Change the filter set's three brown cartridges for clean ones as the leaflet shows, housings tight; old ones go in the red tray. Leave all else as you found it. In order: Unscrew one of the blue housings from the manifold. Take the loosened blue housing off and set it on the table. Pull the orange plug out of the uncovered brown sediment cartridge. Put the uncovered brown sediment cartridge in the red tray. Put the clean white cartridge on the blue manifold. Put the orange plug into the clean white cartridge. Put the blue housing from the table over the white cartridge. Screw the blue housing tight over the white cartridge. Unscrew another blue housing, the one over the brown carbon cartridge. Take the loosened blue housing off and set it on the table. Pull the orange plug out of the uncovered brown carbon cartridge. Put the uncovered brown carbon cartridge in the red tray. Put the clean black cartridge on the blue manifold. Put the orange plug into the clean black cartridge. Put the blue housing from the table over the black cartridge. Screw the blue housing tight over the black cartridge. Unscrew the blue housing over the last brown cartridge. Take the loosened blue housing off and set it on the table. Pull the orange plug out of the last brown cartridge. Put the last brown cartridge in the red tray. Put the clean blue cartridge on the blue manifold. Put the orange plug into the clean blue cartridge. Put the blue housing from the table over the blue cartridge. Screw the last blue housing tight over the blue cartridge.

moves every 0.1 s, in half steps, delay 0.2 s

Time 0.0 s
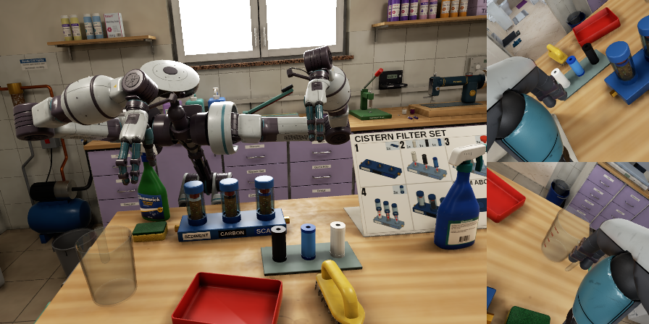C518 R423574482500600500484500401119t521486652i530630654m506630655e318545540 L556566527500600500515500599119t521514652i530370654m506370654e602588625

hold
R500496500 L500496500
R500488502e504514492 L500488502e500500490
R500476502e508518488 L500478502e500496484
R502468500e510510488 L500468500e500484484
R500462500e512498492 L500462500500500500500e500474486
R500450500e512488494 L500452502e500466486
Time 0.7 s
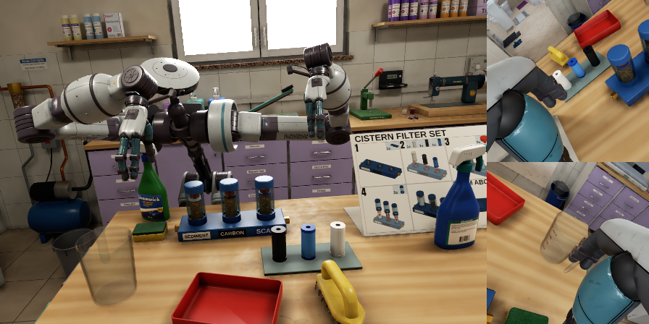C518 R423570482500600500484500401119t521486652i530630654m506630655e319547539 L556563527500600500515500599119t521514652i530370654m506370654e601588623

R500444502498500500500e514484494 L500444502e500460482
R500442500e514478496 L500442500e500456482
R500450500e512476498 L500448500e500458486
R500454500e510474500 L500454500e500460492
R500452500e510472500 L500452500e500458494
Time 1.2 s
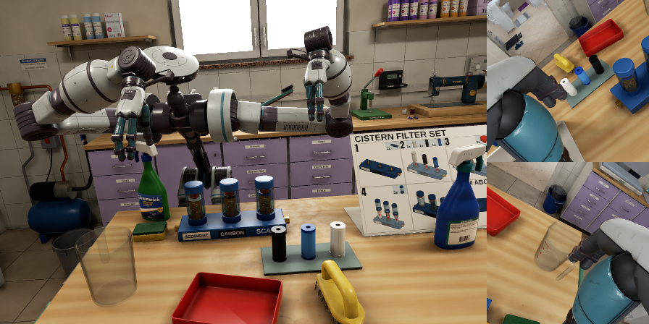C518 R423556482501600499484499401119t521486652i530630654m506630655e322544538 L556549528500600500515500599119t521514652i530370654m506370654e601578618

R500452500e510470500 L500452500e500458494
R500452500e510468500 L500452500498500500500e500458496
R500456500e508470500 L500456500e500462496
R502462500e508474502 L500464500e500466496
R502470500e506478502 L500468500e500470498
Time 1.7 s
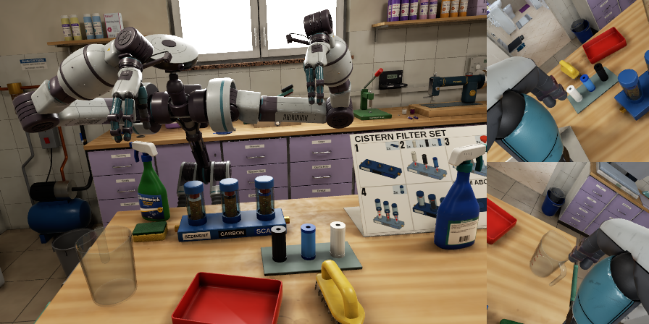C518 R423544482501600499484499401119t521486652i530630654m506630655e324536538 L556536528500600499515501599119t521514652i530370654m506370654e601567617

R500466500e506474502 L500466500e500468498
R500464500e506474502 L500464502e500468498
R500464502e506476502 L500464502e498466496
R500458502e508472504 L500458502e500462496
R500458500e506470504 L500460500e498460498
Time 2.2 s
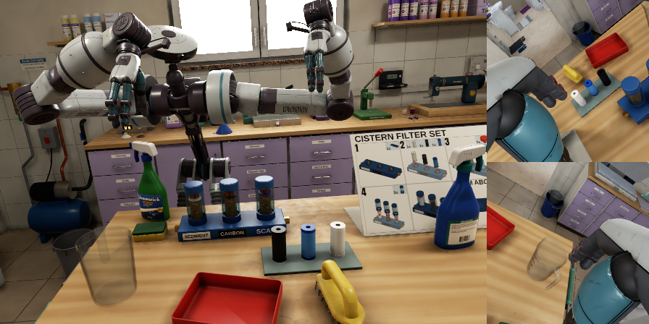C518 R423534482501600499484499401119t521486652i530630654m506630655e326529538 L556527528500600499515501599119t521514652i530370654m506370654e601559616

R500460500e508470506 L500460500e500460500
R500456500e508468508 L502456500e500456500
R500456500e510468508 L502454500e500454502
R500460500e510472510 L500458500e500456502
R500466500e510476512 L500464500e500460504
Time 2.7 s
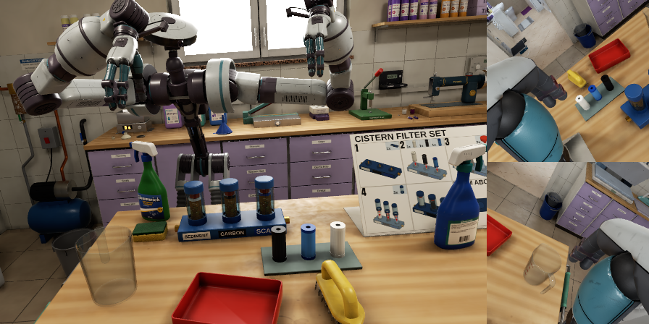C518 R423523483501600499484499401119t521486652i530630654m506630655e328521539 L556516528500600499515501599119t521514652i530370654m506370654e601548615

R500472498e508478514 L500472498e500464508
R500486498e510494510 L500484498e498476504
R500498496502500500500e512514502 L500494496502500500500e498490496
R500508496e510520496 L500500496e498500492
Re506510496
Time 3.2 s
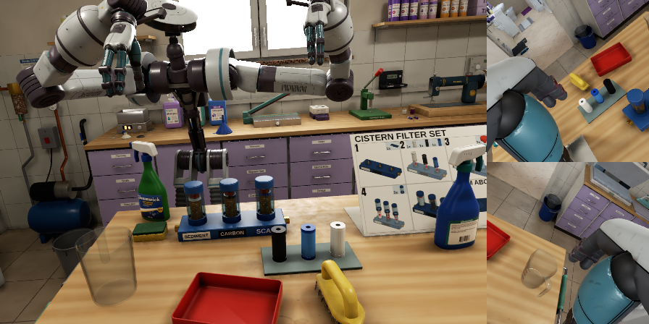C518 R423516482501600499484500401119t521486652i530630654m506630655e331517542 L556509528500600500515500599119t521514652i530370654m506370654e601538616

hold
hold
L500498504
B500502502
B501508509
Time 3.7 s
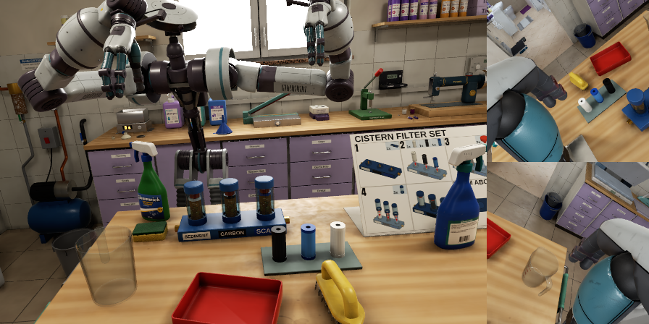C518 R423517482501600500484500401119t521486652i530630654m506630655e332519542 L556509527500600500515500599119t521514652i530370654m506370654e601538616

B502516519
L508502498500500500500 B502524528
L514504500 B502529533
B502531535
B502530533
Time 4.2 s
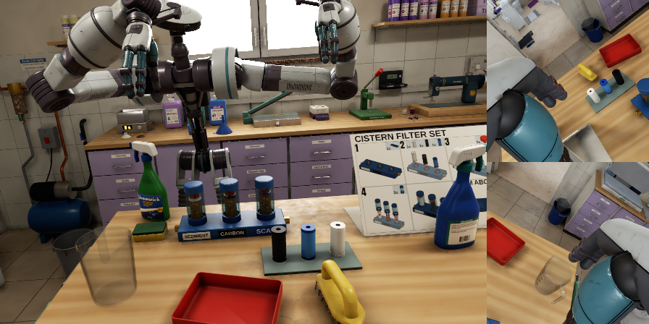C518 R440517480501600500490500400119t521486652i530630654m506630655e343519536 L570508533501600501509499600119t521514652i530370654m506370654e608538622

B502525529
B502518521
B501509511
hold
hold
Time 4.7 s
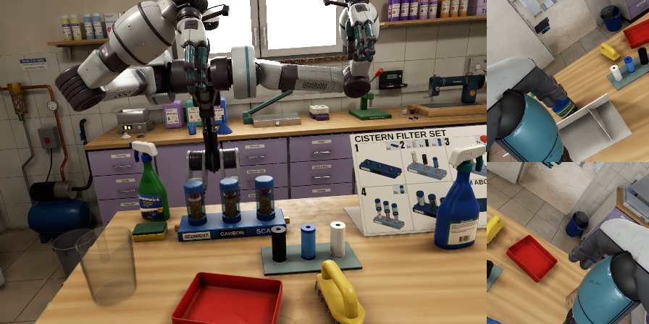C518 R473517479500600500501500400119t521486652i530630654m506630655e371518523 L597509545500600500499500600119t521514652i530370654m506370654e625538639

hold
hold
hold
hold
hold
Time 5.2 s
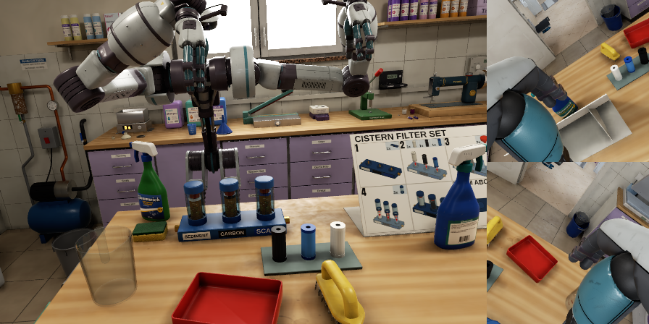C518 R471517479501600500501500400119t521486652i530630654m506630655e372519523 L595509545500600500499500600119t521514652i530370654m506370654e625538640

hold
hold
Re492486502
R502500500e480462506
Re472444510
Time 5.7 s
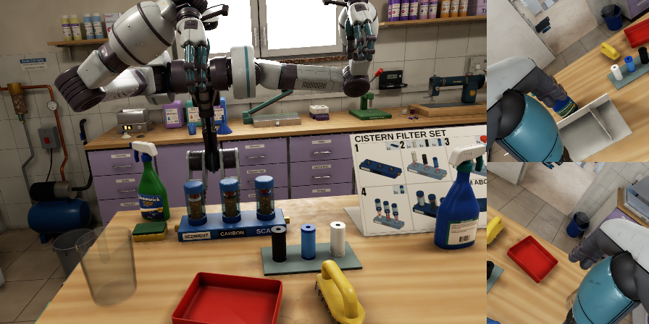C518 R472517479501600500501500400119t521486652i530630654m506630655e372518523 L596509545500600500499500600119t521514652i530370654m506370654e626538640

Re470440513
Re472440514
R498500500e474440516
Re478444516
hold
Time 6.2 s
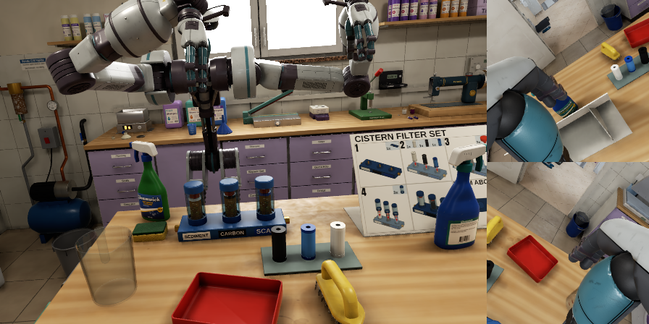C518 R472517479500600500501500400119t521486652i530630654m506630655e366505526 L596509545500600500499500600119t521514652i530370654m506370654e626538640

hold
hold
hold
R498500500 L500500500
Rt500501500i500499500m500499500
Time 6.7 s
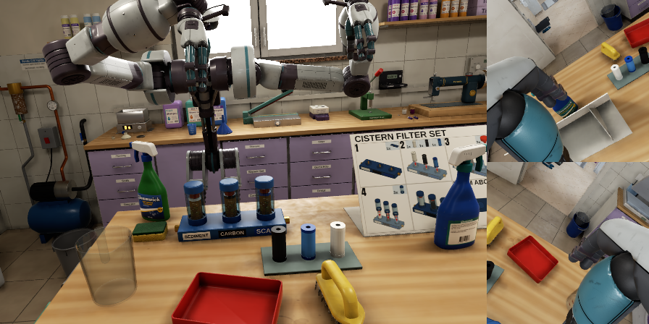C518 R472517479501600500501500400119t521486652i530630654m506630655e364498528 L596509545500600500499500600119t521514652i530370654m506370654e626538640

R494522504500498500500t500504501i500496501m500495500
R488550506500494500500t500507501i500493501m500492500e474524504
R480582508502488500500t500509501i500491501m500490500
R472600510500486500500t500510500i500490500m500490500
R466620513500484500500t500511500i500490500m500490500e442574515
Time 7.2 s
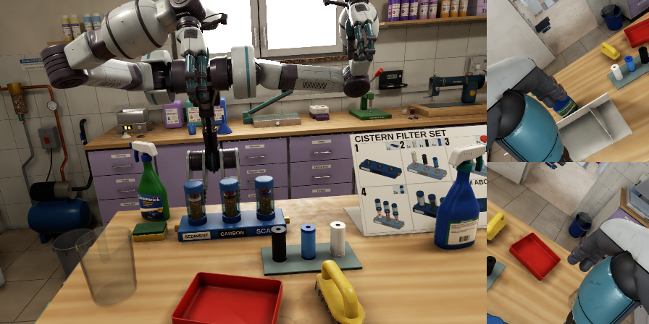C518 R471524480500600500504500400111t522492653i530623655m506624654e361501528 L596509545500600500499500600119t521514652i530370654m506370654e626538640

R466626513500484500500t500511500i500490500m500489500e440572521
R470620515502484500500t500503500i500499500m500499500e444568523
R472610514502486498500t500514500i500493500m500496500e448564525
R476594512500488498500t500502500i500499500
R480580508500490500500t500502500i500497500m500495500
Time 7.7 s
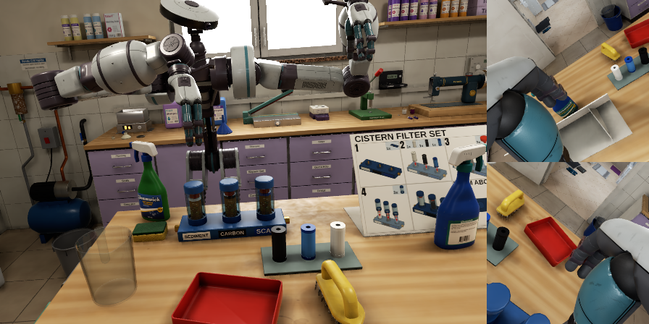C518 R462557484500600500519500402083t522508653i530610655m506612654e344522534 L596509545500600500499500600119t521514652i530370654m506370654e625538640

R484564506500490500500t500506500i500496500
R488550506t501520498i500488499m500494499
R492528504500496500500t500498500i500500499m500499500
Ri500504500
hold
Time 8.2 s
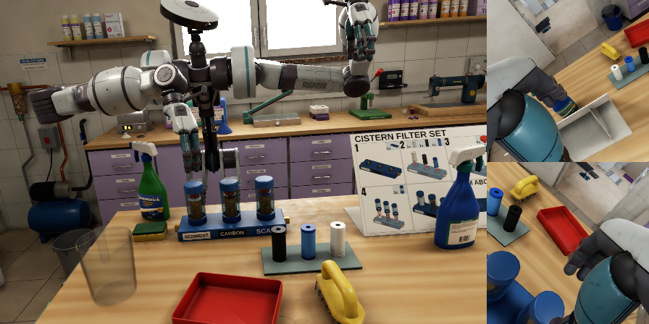C518 R458572485500600500526500403060t522522653i530600654m506605654e339531537 L596509545500600500499500600119t521514652i530370654m506370654e626538640

hold
Rt500499500e498492500
Re496474500
Re494452500
Re494440500
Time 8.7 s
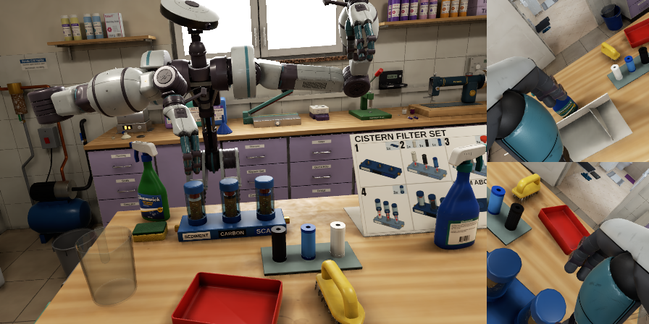C518 R458573485500600500527500404076t521510653i530607655m506606654e338529538 L596509545500600500499500600119t521514652i530370654m506370654e626538640

R500500500e496438500
Re498438502
Re500438502
Re502436504
Re504440504
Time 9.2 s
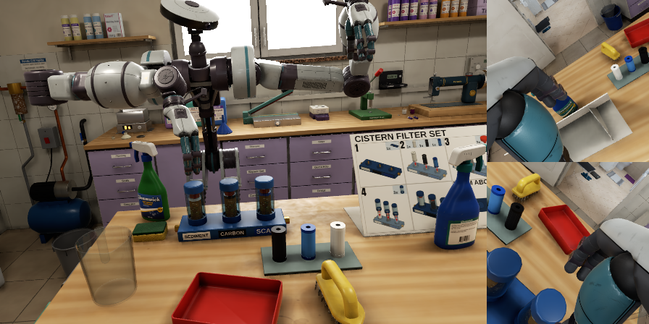C518 R458573485500600500527500404076t521510653i530607655m506606654e337517538 L596509545500600500499500600119t521514652i530370654m506370654e626538640

Re506436506
Re508438506
Re510438506
Re508458504
R498500500
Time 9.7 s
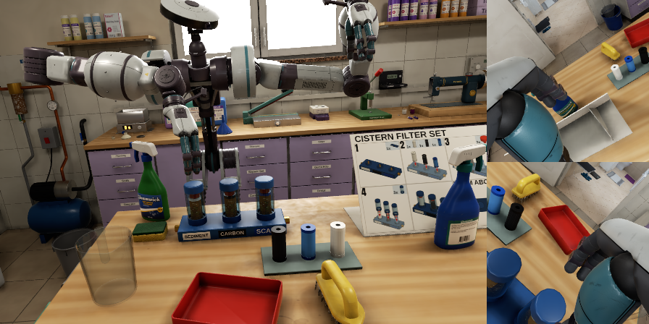C518 R458573485500600500527500404076t521510653i530607655m506606654e339500539 L596509545500600500499500600119t521514652i530370654m506370654e625538640

hold
hold
hold
hold
R502508498500534500500t500502500i500498500m500497500e528492486
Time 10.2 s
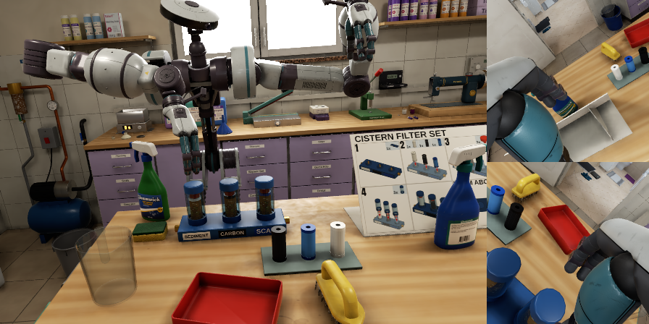C518 R458573485500600500527500404076t521510653i530607655m506606654e340495539 L596509545500600500499500600119t521514652i530370654m506370654e626538640

R500516498500568500500t500504500m500499500e561492469
R504520498500582500500t501516499i500491499m500495499e579496461
R504520496500582502500t500501500i500498500m500499500e585500461
R502518496500582504500e591508460
R500518496500584504500e587512464
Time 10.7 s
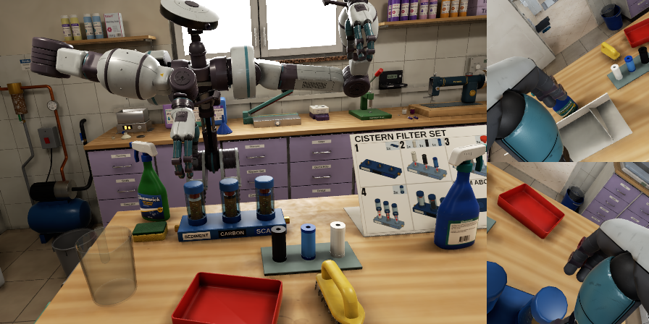C518 R458577485502600500474501403062t522519653i530600654m506602654e353494533 L596509545500600501499499600119t521514652i530370654m506370654e626538640

R500524498500584504500e585522467
R502522496500580504500e584506475
R502536498500566504500e578498481
R502542498500548504500e566490487
R500542500500526504500e546484493
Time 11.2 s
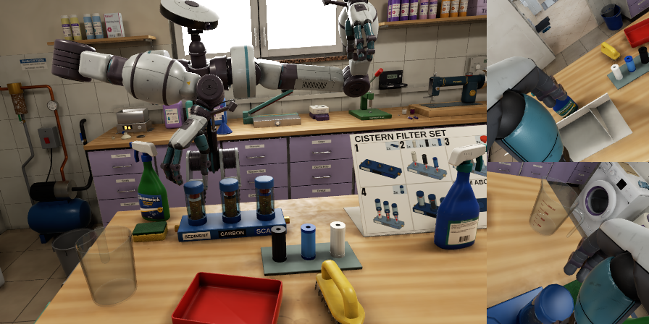C518 R458582484502600500420501440070t521513653i530603655m506603654e370497526 L596509545500600501499499600119t521514652i530370654m506370654e626538640

R498532500e526490498
R498514500e510496500
R500506500500500500500
hold
hold
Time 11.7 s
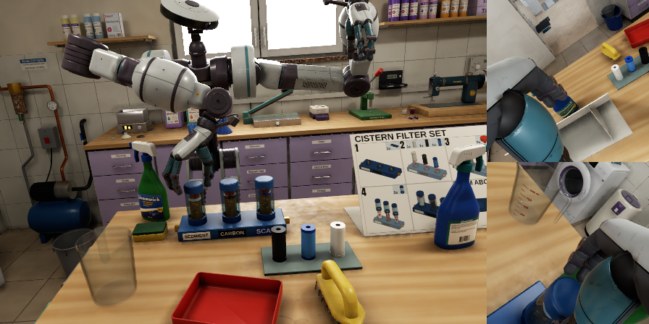C518 R458590484500600500411500454070t521513653i530603655m506603654e380495524 L596509545500600500499500600119t521514652i530370654m506370654e626538640

hold
hold
Rt500503500i500497500m500497500
Rt500504500i500495500m500495500
Rt500504500m500495500
Rt500504500i500495500m500495500
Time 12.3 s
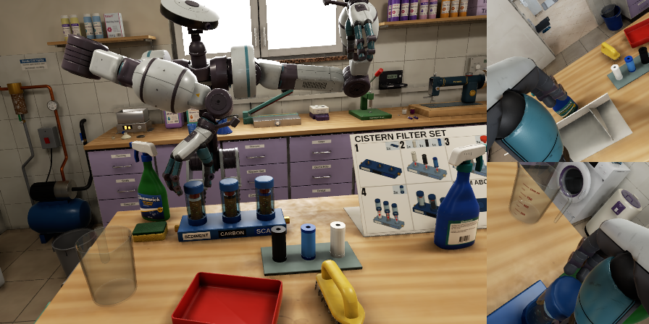C518 R458590484500600500411500454069t521513653i530603655m506603654e380495524 L596509545500600500499500600119t521514652i530370654m506370654e626538640

Rt500504500i500495500m500495500
Rt500504500i500495500m500495500
Rt500499500i500495500m500495500
Ri500494500m500495500
Ri500499500m500495500
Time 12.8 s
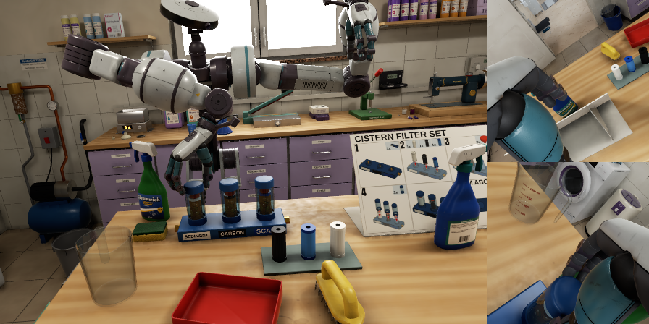C518 R458590484500600500411500454055t522519653i530594655m506594655e380495524 L596509545500600500499500600119t521514652i530370654m506370654e626538640

Rt500502500i500499500m500499500
R500500502t501516498i500491498m500496499
Rt502530494i500481495m500492497
Rt503538491i500475494m500488496
Ri499476494m500488496
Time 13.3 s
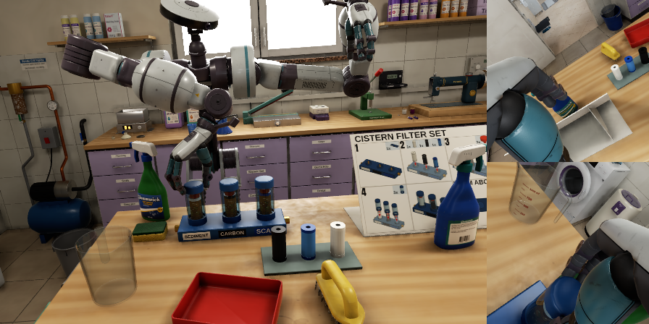C518 R458590484500600500411500454051t522520653i530591655m506590655e380495524 L596509545500600500499500600119t521514652i530370654m506370654e625538640

Rt503538490i499474493m500486496
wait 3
R500500500500494500500
R500500500500488500500
R500500500500476500500
R502500500500464500500
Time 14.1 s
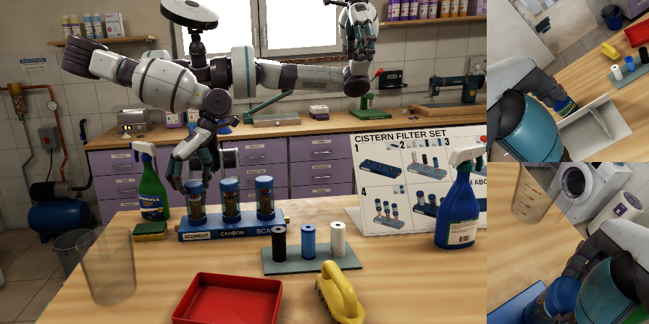C518 R458590484500600500413500451049t523521653i530591654m505589654e380495524 L596509545500600500499500600119t521514652i530370654m506370654e625538640

R502500500500446500500t499538490i500473493e462478513
R504500500500430498500
R504500500500418498500e430480523
R504500502500412498500t498538490m502488496
R504500502500418498500e422494527
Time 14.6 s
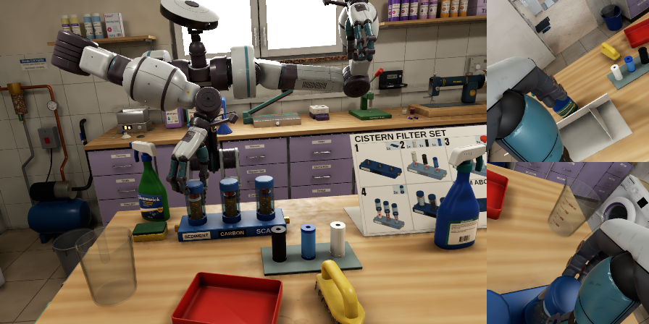C518 R458590484500600500449500414049t523521653i529591655m505589654e368491528 L596509545500600500499500600119t521514652i530370654m506370654e625538640

R502500504500432498500
R502500504500460498500
hold
hold
R502500502502484498500
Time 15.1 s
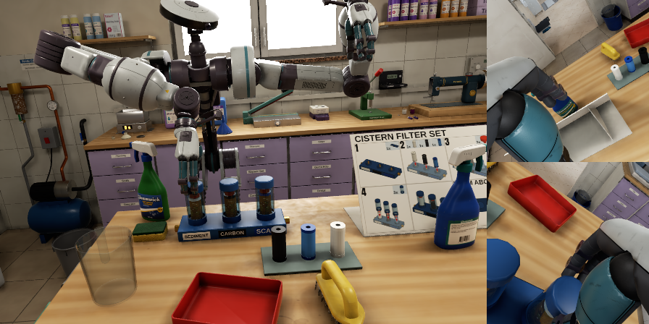C518 R459590484499600499496499400049t519522653i530591655m506591654e356490533 L596509545500600500499500600119t521514652i530370654m506370654e626538640

R502500502502462498500t504537491m501485496e468500515
R502500504502436498500
R502500504502418498500e441494531
R500500504502420498500t507537490
R502500504502432498500e480470520
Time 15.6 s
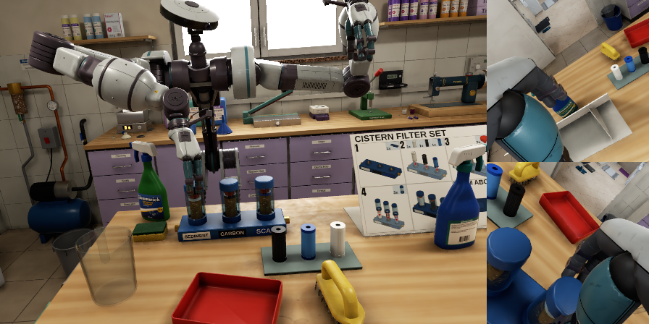C518 R459590484499600499538500407049t518521653i530590655m506591655e346490537 L596509545500600500499500600119t521514652i530370654m506370654e625538640

R502500506504440498500
R502500506504444498500e508468508
R502500504504452498500
R502500504502456498500e490522498
R504500504502458500500e468570495
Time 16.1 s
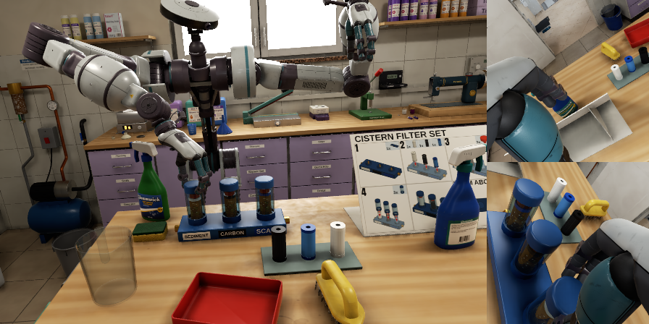C518 R459590484500600499579500438049t519521653i530590655m506590655e344484541 L596509545500600500499500600119t521514652i530370654m506370654e625538640

R502500506502456500500e462602493
R502500506504450500500t507539490i499475493m500486496e466614493
R502500506504444500500
R502498506502440500500
R502498506502434500500
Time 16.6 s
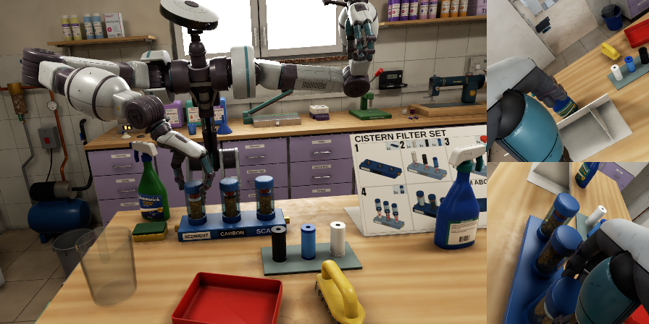C518 R459590484500600499597500476049t520520653i529589655m505589654e337501540 L596509545500600500499500600119t521514652i530370654m506370654e626538640

R502498506504424500500e540560473
R500498506504414500500
R500498504502404500500e579534459
R500498504502398502500
R502498504502398502500e603512458
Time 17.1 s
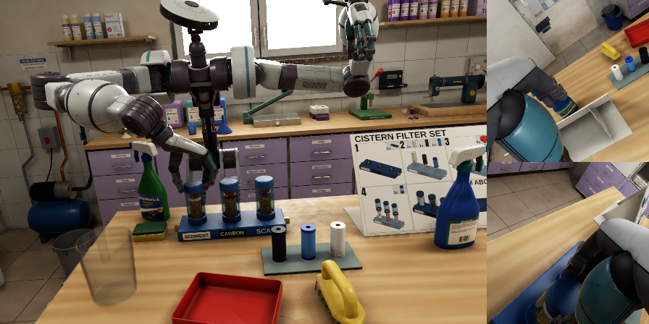C518 R458590485501600499590500543049t521520653i529590655m505589654e344519534 L596509545500600500499500600119t521514652i530370654m506370654e626538640

R500498504502398502500e605500462
R500498504502398504500e605480466
R500498504502398504500e600478472
R500498504502396504500e590478480
R500498502500400504500e582456487
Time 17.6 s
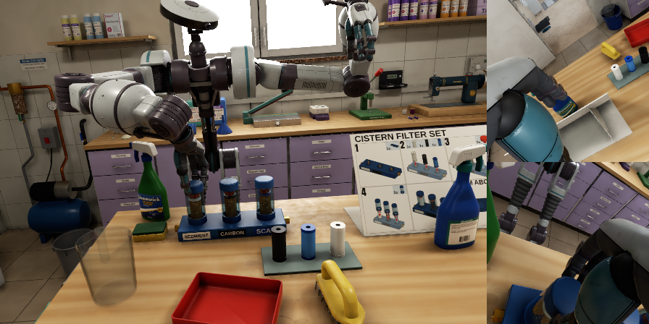C518 R458590485502600499519501598049t523520653i529589655m505588654e367521524 L596509545501600501499499600119t521514652i530370654m506370654e626538640

R498498502500412504500e566452491
R498498502500428504500
R500498502500458504500
Rt500540490m501489496
hold
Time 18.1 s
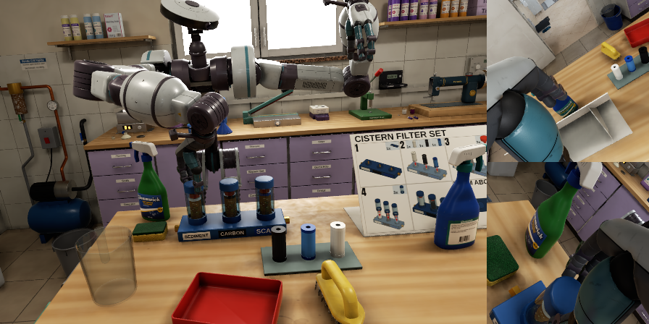C518 R458590485502600500444501583049t524520653i529590655m505588654e384513521 L596509545500600501499499600119t521514652i530370654m506370654e626538640

hold
Rt500528494i500482496m501492497
R502498502t500508499i500495499m500497499
R502498500500502502500t501500500i500501500m499500500
Rt500499500m500501500
R502500500500504502500
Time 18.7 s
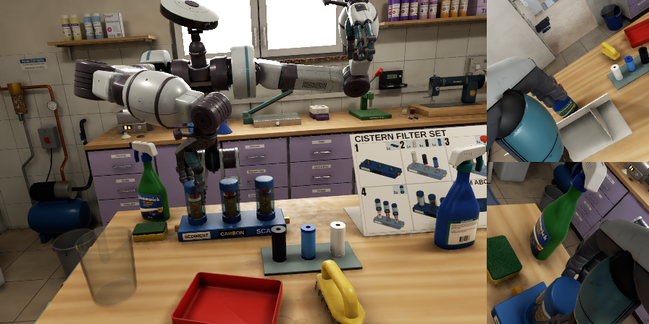C518 R458590485501600500443501582050t523519653i530590655m505589654e385512521 L596509545500600500499500600119t521514652i530370654m506370654e625538640

R502500500500508502500t500499500i499500500m500501500
R502500500500518500500t500497500i499503500m500503500
R502500500500532500500t499495500i500507500m500509500e490502500
R500500498500560500500t498497500i500508500
R500498498500588500500t498501500i501505500e450512507
